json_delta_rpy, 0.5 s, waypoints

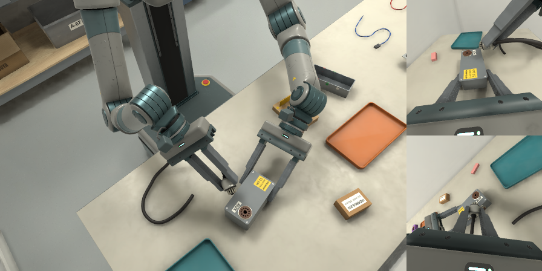R 671 -317 92, 69 20 -69, -41 -68 -61, 31. L 715 -251 25, 18 -83 -52, -98 -21 0, 73. Camera 915 -524 787, -46 30 -83, 65 76 -8

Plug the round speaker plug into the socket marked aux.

{"right": {"position": {"x": 28.9, "y": -1.2, "z": 20.4}, "rotation": {"roll": 26.2, "pitch": 19.1, "yaw": -23.4}, "grip": 0.16}, "left": {"position": {"x": -0.1, "y": 0.0, "z": -0.3}, "rotation": {"roll": 0.1, "pitch": -0.1, "yaw": 0.0}, "grip": 0.49}}
